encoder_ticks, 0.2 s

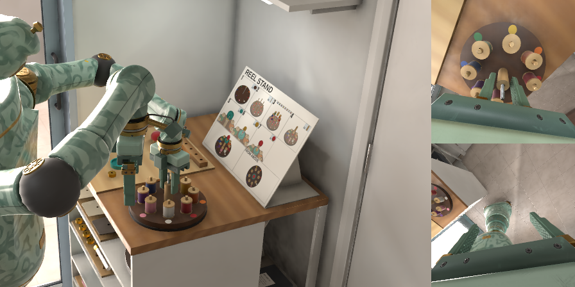R joints 130 42 -93 114 -101 122 -149, 375 -168 366, 0 0 -100, 0 -100 0, 110. L joints 83 57 -92 107 108 -96 125, 449 287 75, 0 0 -100, 71 -71 0, 32. Torso joints 351. Base. Camera 454 -1327 1086, 6 88 -47, 100 -5 5
3527,2531,994,3342,901,3431,354,110,2996,2700,1007,3268,3282,954,3473,32,351,0,0,2048

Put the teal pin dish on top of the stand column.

3527,2532,994,3342,901,3431,354,110,3024,2708,1010,3283,3317,924,3489,32,351,0,0,2048
